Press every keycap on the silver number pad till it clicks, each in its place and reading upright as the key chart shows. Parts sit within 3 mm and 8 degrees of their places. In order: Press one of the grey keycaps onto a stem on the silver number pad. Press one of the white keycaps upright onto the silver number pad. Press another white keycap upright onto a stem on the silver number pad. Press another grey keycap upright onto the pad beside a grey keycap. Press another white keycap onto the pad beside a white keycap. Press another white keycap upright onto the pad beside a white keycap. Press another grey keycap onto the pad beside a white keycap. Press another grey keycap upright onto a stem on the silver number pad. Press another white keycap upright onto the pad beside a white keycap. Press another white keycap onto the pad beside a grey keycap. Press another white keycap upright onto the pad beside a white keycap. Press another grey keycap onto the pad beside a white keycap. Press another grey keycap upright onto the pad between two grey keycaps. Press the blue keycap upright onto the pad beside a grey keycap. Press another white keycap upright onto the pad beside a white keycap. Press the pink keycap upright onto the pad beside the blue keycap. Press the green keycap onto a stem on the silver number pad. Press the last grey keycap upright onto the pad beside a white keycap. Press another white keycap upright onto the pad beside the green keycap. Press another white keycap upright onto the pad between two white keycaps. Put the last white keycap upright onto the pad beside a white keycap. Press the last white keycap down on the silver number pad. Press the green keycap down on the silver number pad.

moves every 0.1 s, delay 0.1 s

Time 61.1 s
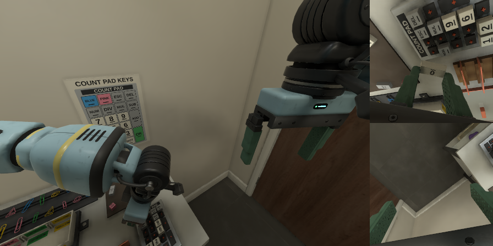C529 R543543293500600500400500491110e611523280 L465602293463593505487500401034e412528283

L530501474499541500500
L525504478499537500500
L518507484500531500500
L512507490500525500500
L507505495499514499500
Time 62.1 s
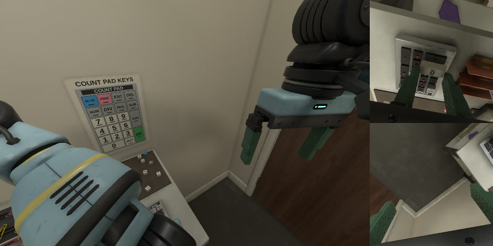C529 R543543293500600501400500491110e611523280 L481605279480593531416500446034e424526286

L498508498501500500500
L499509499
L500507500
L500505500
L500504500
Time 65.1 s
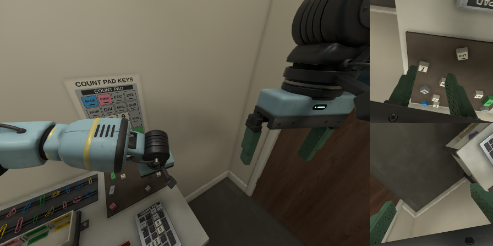C529 R543544293500600501400500491110e612523280 L472606335484593534409500458042e413532285

L499509513
L500503504500501500500
hold
L501500499
hold
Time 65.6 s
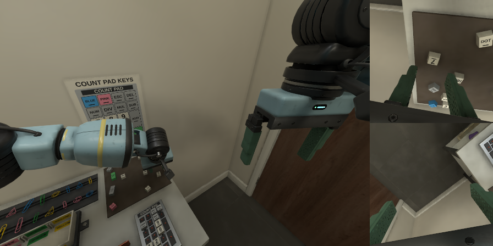C529 R543544293500600501400500491110e612523281 L471609343485593534408500460042e415536286

hold
hold
L501500500
Le504496500
hold
L500500500
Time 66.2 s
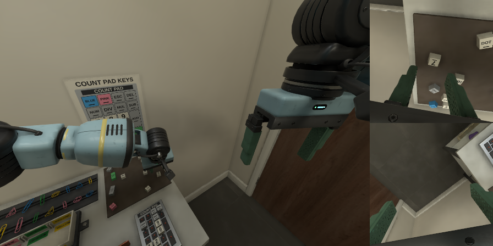C529 R543544293500600500400500491110e612523280 L471609342485593534409500460042e415535286

hold
L500501500500500500480
L500503499
L500505499
L500507499
L500508500
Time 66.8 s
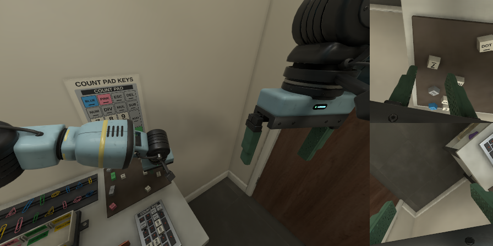C529 R543544293499600501400500491110e612523281 L471610342485593534408500460036e416535286

L500508500
L500506500
hold
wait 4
L499500500
hold
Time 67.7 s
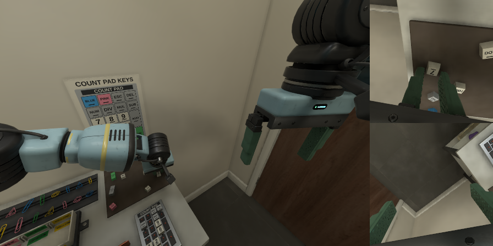C529 R543544293500600501400500491110e612523280 L471613342485593534409500460022e416537286

hold
hold
L500500500500500500490
hold
hold
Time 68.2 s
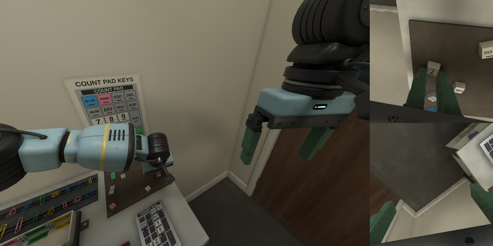C529 R543544293500600501400500491110e612523281 L471613342485593534408500460015e416537286

hold
L500497500
L500492500
L500486495
L500483484500498500500
L500483469500497500500
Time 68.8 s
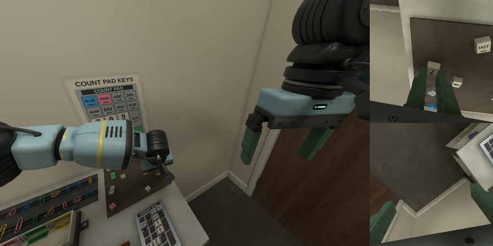C529 R543544293499600500400500491110e611523280 L471609340485593534409500459015e415535286

L501485453500496500500
L501488441500495500500
L501492433500495500500e490483492
L500496432500495500500
L500500435499495500500
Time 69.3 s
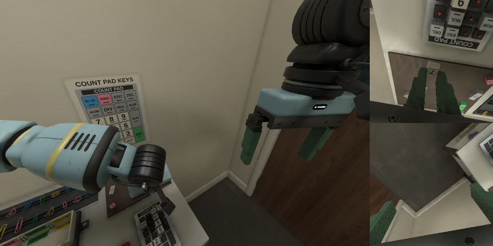C529 R543544293499600500400499491110e612523281 L471603311482592534412501452015e409527282

L500504447499496500500
L500508462499496500500
L500508477
L500505490
hold
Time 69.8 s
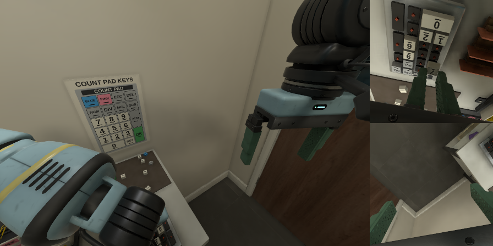C529 R543544293499600500400500491110e612523281 L471605290480593532415501447015e409526282

hold
hold
L501504500500499501500
L502508500
L501509500500499500500
L500507501e502501501
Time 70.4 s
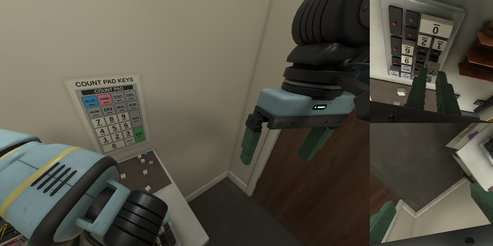C529 R543544293500600501400500491110e612523281 L471607289479593532416499446015e411528283

L500505501
L500504500
hold
hold
L500500500
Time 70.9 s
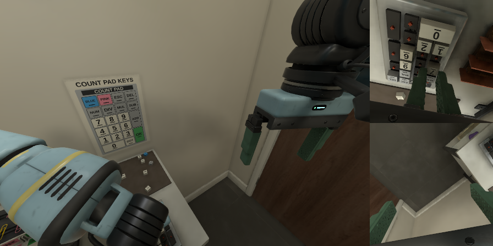C529 R543544293500600501400500491110e612523281 L471609289479593532416500446015e412528283

hold
hold
hold
L500500500500500500508
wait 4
L500497500
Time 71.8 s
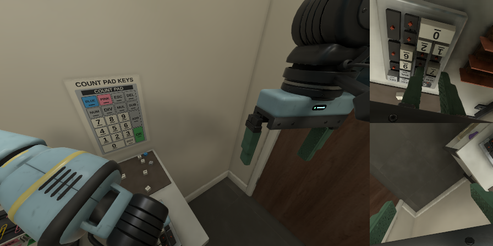C529 R543544293500600501400500491110e612523281 L471609289479593532416500446023e412529283

L500493501
L498490509500501500500
L494490521500503500500
L488492538500504500500
L484494553500505500500
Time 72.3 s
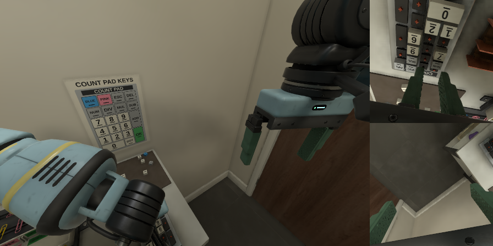C529 R543544294499600501400500491110e612523281 L469605296480593532415500448023e409527282

L481496565500506500500e486503494
L479499571500506500500e491505497
L479503570500506500500e497509501
L481507564500506500500
L485511550501505500500
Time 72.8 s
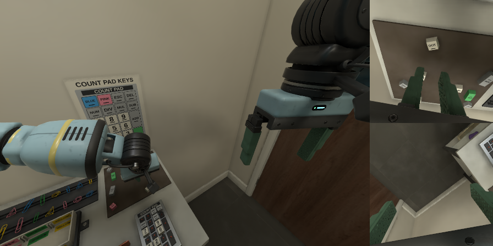C529 R543544294500600501400500491110e612523281 L459605332484593533410499457023e402529280

L490514535501504500500
L495510519
hold
L501501500
hold
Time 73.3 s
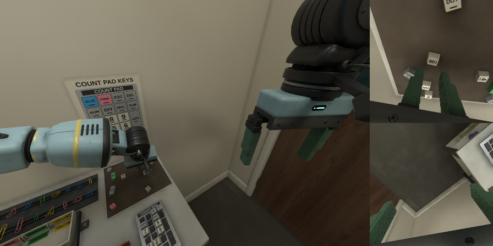C529 R543544294500600501400500491110e612523281 L455609345485593534408500461023e404535282

hold
hold
L501506500
L501511499500501500500
L501511500
L501507500
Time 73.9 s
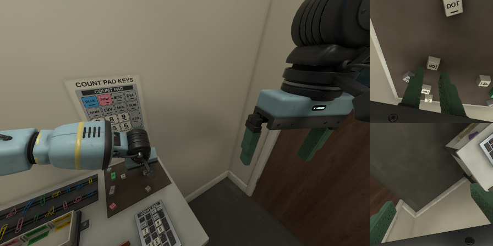C529 R543544294500600501400500491110e612523281 L456612344486593535408500462023e404536282

L500504500
hold
hold
hold
L500500500500500500489
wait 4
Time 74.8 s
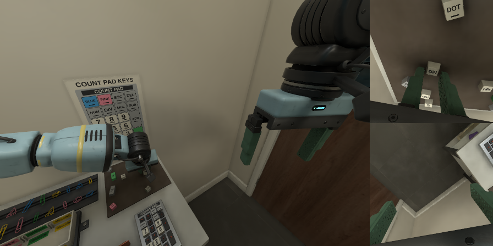C529 R543544294500600501400500491110e612523281 L456614345486593535407500462023e404537282

hold
L500497500
L500492500
L502487496500494500500
L504485488500483500500
